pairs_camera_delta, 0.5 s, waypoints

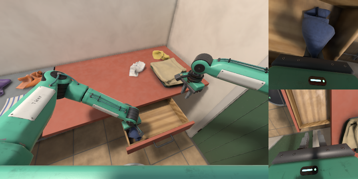R 295 27 625, 0 67 74, -34 -70 63, 29. L -19 258 732, -3 59 81, -91 32 -27, 12. Base. Head 0 48. Camera 1444, 0 -67 -75

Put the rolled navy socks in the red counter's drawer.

R: position x=+0 y=+0 z=+0 | L: position x=-2 y=+1 z=+1 rotation rx=-0.1 ry=+0.0 rz=+0.0 grip=+15 | base forward=+0 left=+0 turn_left=+0.0 | head pan=-0.1 tilt=+0.0
